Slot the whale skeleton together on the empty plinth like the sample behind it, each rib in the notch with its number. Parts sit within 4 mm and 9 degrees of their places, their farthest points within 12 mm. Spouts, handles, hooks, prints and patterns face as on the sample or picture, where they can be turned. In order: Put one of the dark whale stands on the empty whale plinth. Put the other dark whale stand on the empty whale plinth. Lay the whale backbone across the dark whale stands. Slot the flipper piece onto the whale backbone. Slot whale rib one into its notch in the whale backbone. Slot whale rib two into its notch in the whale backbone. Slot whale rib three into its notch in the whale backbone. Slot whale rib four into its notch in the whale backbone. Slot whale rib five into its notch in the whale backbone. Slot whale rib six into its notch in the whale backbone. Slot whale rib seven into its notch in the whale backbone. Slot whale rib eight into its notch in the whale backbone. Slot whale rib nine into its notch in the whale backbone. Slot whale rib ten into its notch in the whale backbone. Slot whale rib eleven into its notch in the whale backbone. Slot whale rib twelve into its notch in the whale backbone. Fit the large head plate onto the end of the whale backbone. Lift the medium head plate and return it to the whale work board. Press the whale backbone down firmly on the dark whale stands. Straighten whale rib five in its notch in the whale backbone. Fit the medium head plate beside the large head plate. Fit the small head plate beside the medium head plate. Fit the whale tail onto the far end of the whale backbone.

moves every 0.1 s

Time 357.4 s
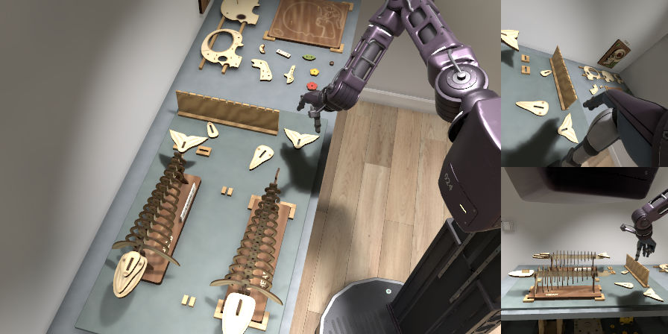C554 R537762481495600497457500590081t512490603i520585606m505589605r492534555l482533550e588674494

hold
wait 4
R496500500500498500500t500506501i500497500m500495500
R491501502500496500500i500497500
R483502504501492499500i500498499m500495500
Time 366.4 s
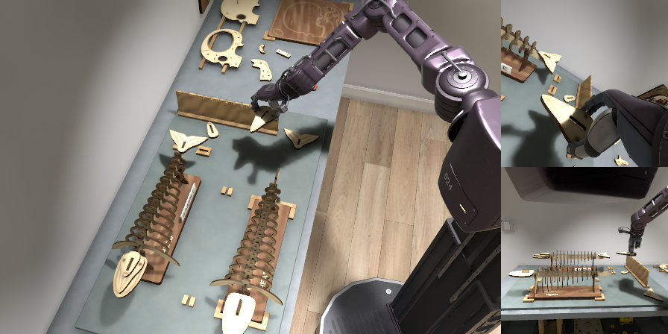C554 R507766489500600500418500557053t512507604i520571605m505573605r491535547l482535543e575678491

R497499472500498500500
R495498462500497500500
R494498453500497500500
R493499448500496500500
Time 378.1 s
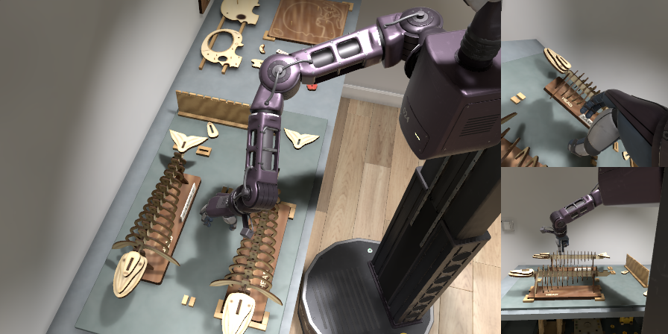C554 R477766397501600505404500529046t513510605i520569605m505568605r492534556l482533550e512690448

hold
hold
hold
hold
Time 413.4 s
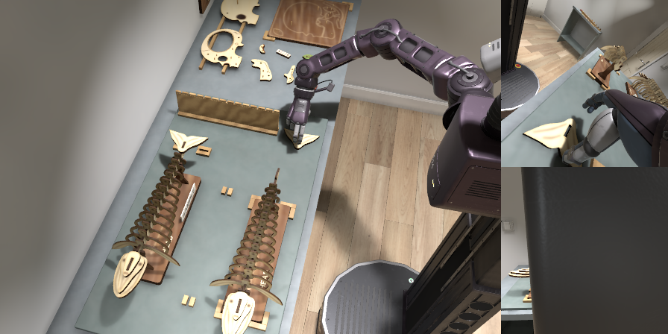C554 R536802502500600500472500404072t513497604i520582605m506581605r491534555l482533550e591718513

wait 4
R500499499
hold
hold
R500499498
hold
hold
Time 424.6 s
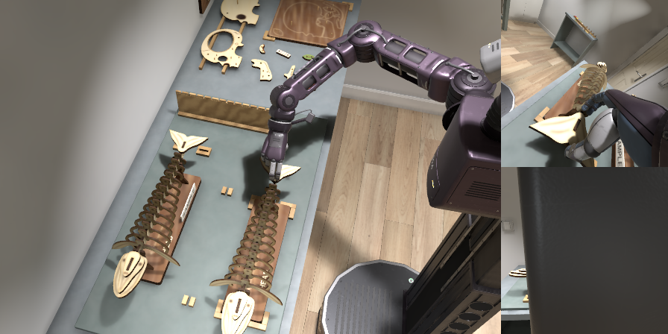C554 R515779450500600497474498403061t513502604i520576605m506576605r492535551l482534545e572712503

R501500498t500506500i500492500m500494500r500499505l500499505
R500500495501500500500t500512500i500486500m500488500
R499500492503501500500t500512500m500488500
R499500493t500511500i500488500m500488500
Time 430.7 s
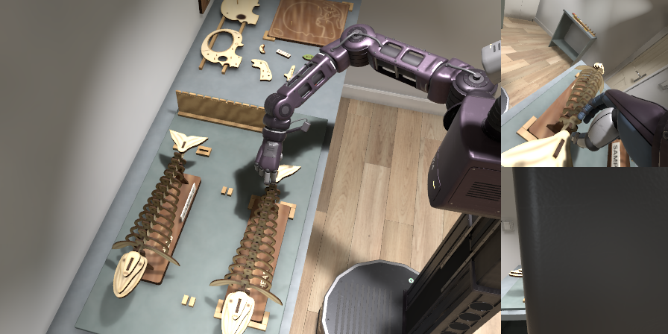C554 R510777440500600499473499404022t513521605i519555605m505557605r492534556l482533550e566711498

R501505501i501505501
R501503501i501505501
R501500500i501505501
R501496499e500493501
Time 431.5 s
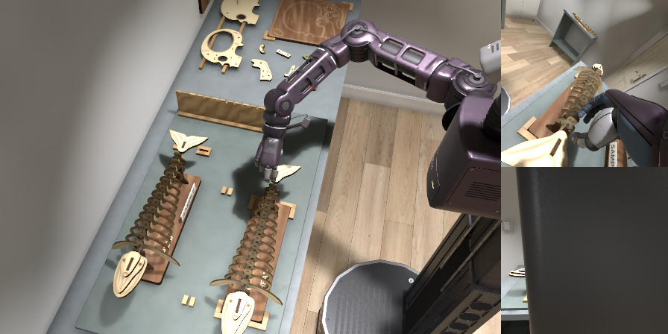C554 R510773441500600500474500404024t513521605i520558606m505557605r492534556l482533550e566707498

R501495499
hold
R500499498
hold
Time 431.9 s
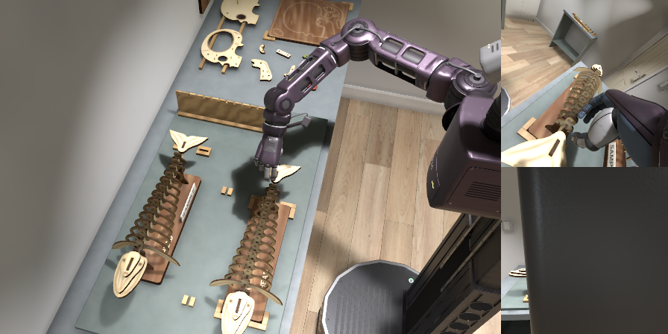C554 R510772441500600500474500404023t513521605i520557605m505557605r492534556l482533550e566707498

hold
R507497501t500488500i500512500m500512500
R514494504t500476500i500524500m500524500
R525490509t500471499i500528499m500530500
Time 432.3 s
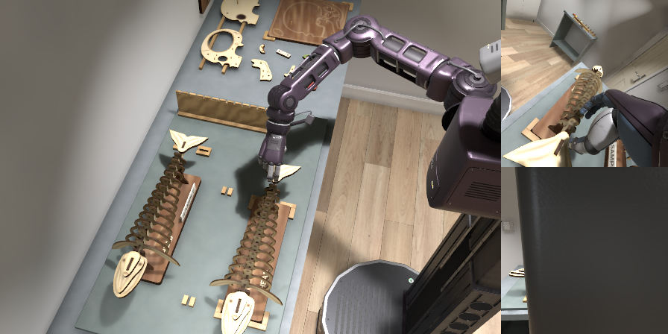C554 R514770442500600500474500404054t513507605i520573606m505573606r492534556l482533550e568706500

R534486513t500477498i500520499m500523500
R542482517
R546481518i500504499e540486527
R547481518e544487524
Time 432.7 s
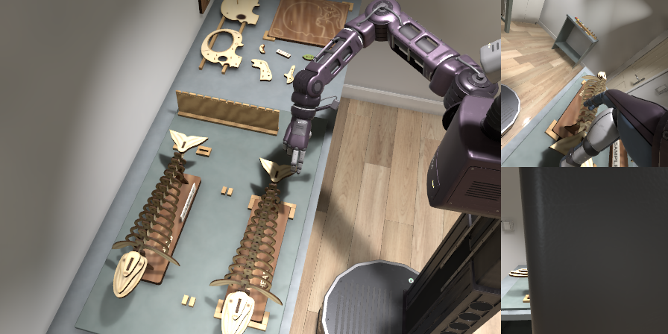C554 R529764448500600500473500404081t513490603i520588605m505590606r492534556l482533550e582701511

R546481518e546491521
R544482517e547495518
R540484515
R529488511
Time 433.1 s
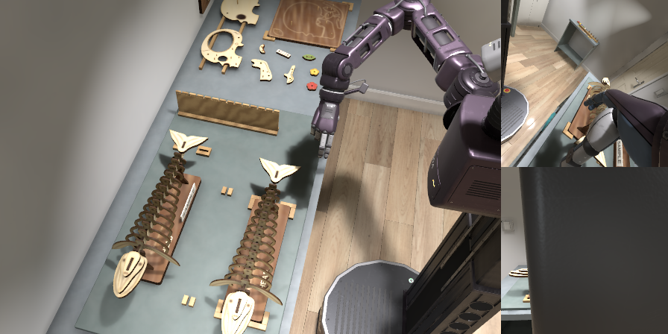C554 R549756457499600500473500404081t513489603i520589604m505590606r492534556l482533550e601698519

R518492506
R508496502
hold
hold
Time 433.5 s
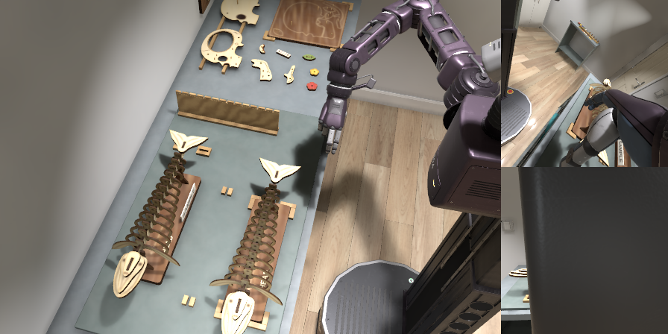C554 R552755458500600500474500404081t513489603i520589604m505590606r492534556l482533550e607698520

hold
hold
hold
hold
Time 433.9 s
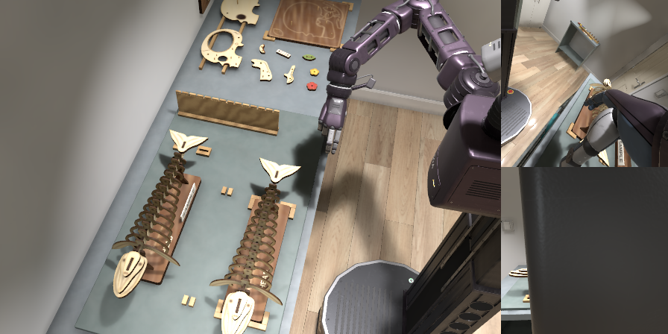C554 R552755458500600500474500404081t513489603i520589604m505590606r492534556l482533550e607698520

hold
hold
hold
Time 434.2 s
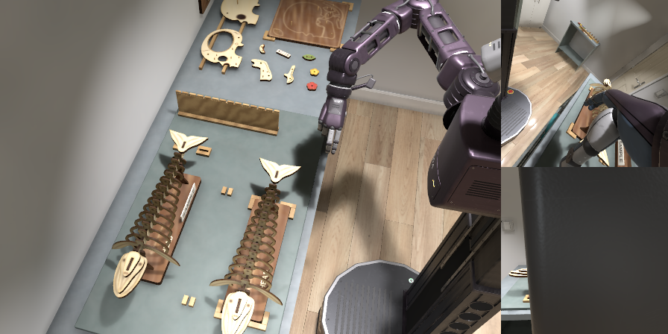C554 R552755458500600500474500404081t513489603i520589604m505590606r492534556l482533550e607698520

hold
hold
hold
hold
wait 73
done
